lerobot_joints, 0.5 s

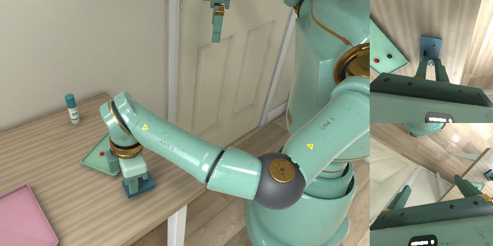R joints 134 16 -87 100 -101 118 -134, 436 -19 1046, 0 0 -100, 0 100 0, 110. L joints 84 48 -63 78 113 -119 95, 608 353 810, 1 0 -100, -48 88 -1, 20. Torso joints 188. Camera 476 762 1366, 3 -76 -65, -100 -8 4
{"right_j1.pos": 133.6, "right_j2.pos": 16.3, "right_j3.pos": -86.7, "right_j4.pos": 99.5, "right_j5.pos": -101.5, "right_j6.pos": 118.3, "right_j7.pos": -134.3, "right_grip.pos": 100, "left_j1.pos": 84.0, "left_j2.pos": 47.6, "left_j3.pos": -63.1, "left_j4.pos": 78.1, "left_j5.pos": 113.4, "left_j6.pos": -118.6, "left_j7.pos": 94.7, "left_grip.pos": 18, "t1.pos": 188.4}

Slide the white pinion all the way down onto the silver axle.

{"right_j1.pos": 133.7, "right_j2.pos": 16.3, "right_j3.pos": -86.7, "right_j4.pos": 99.6, "right_j5.pos": -101.5, "right_j6.pos": 118.3, "right_j7.pos": -134.3, "right_grip.pos": 100, "left_j1.pos": 85.3, "left_j2.pos": 47.7, "left_j3.pos": -63.4, "left_j4.pos": 78.2, "left_j5.pos": 115.0, "left_j6.pos": -120.0, "left_j7.pos": 95.7, "left_grip.pos": 18, "t1.pos": 188.4}
